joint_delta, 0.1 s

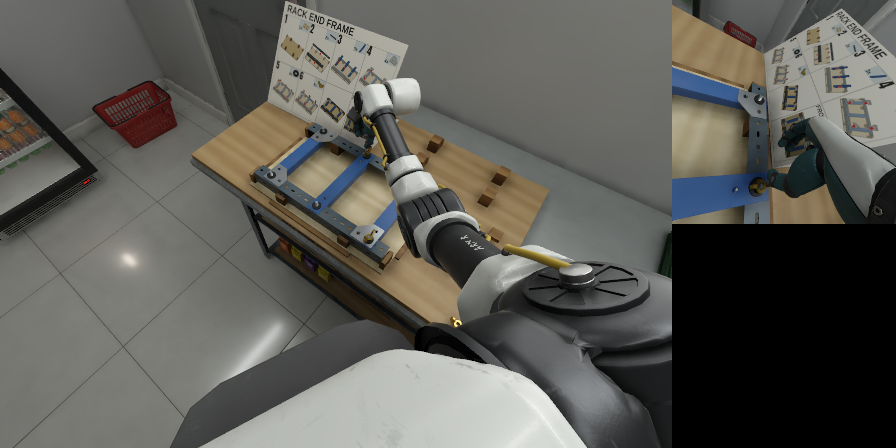R joints 39 19 59 20 -62 -8, 626 -400 103, 0 0 -100, 100 -4 0, 38, tips 20 24 124, 23 76 125, 7 77 125, -10 40 66, -22 39 59. Torso joints 440. Base. Head -26 57. Camera 56 -34 709, 48 -23 -84, -44 -90 0

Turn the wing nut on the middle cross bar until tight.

R469521547546478461502t492498500i500501500r500500499l501500499 B500500500
